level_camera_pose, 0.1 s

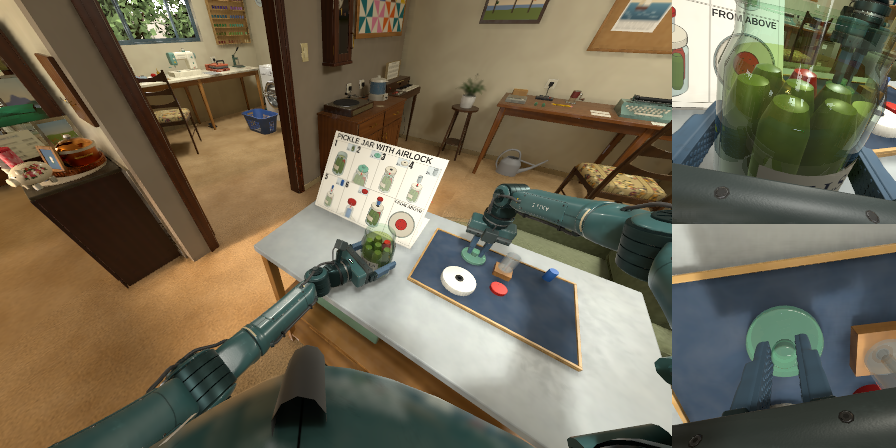R 441 532 469, -1 100 0, 86 1 -52, 20. L 129 509 439, 85 8 53, 53 0 -85, 96. Base. Camera 1369, 0 67 75, 100 0 0
R610633367499600500586501448020 L532627360585508553553500415096 B500500500

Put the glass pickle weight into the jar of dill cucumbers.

R609630367499600500587501450010 L532627360585508553553500415087
